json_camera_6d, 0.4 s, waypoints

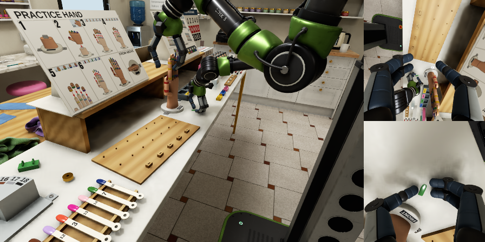R 69 -51 1037, -2 86 50, 55 43 -71, 20, tips 0 -20 129, 12 18 131, -12 18 130. L -47 -183 693, -4 88 46, -94 -19 27, 45, tips 0 32 146, 12 -30 146, -12 -30 146. Base. Camera 433, 4 -89 -46
{"right": {"position": [0.069, -0.051, 1.037], "rotation": [0.832, -0.266, 0.487, 0.555, 0.428, -0.713], "gripper": 0.020, "thumb": [0.000, -0.020, 0.129], "index": [0.012, 0.018, 0.131], "middle": [-0.012, 0.018, 0.130]}, "left": {"position": [-0.047, -0.183, 0.693], "rotation": [-0.325, 0.427, -0.844, -0.945, -0.188, 0.269], "gripper": 0.045, "thumb": [0.000, 0.032, 0.146], "index": [0.012, -0.030, 0.146], "middle": [-0.012, -0.030, 0.146]}, "base": [0.000, 0.000, 0.000]}

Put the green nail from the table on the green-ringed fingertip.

{"right": {"position": [0.068, -0.058, 1.033], "rotation": [0.864, -0.231, 0.447, 0.503, 0.445, -0.741], "gripper": 0.023, "thumb": [0.000, -0.022, 0.129], "index": [0.012, 0.018, 0.131], "middle": [-0.012, 0.019, 0.131]}, "left": {"position": [-0.047, -0.183, 0.693], "rotation": [-0.325, 0.427, -0.844, -0.945, -0.188, 0.269], "gripper": 0.045, "thumb": [0.000, 0.032, 0.146], "index": [0.012, -0.031, 0.146], "middle": [-0.012, -0.030, 0.146]}, "base": [0.000, 0.000, 0.000]}
